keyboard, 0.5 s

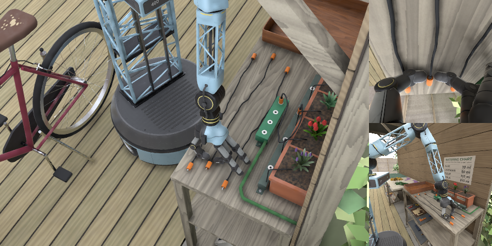R -19 1500 828, -2 94 -34, 90 -13 -41, 15, tips 0 -20 157, 30 125 157, 0 18 160, -30 121 160. Camera 1506, -7 83 55, 100 8 0

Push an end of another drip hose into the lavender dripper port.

> x12 thumb 0 3 -1 middle 0 -7 0
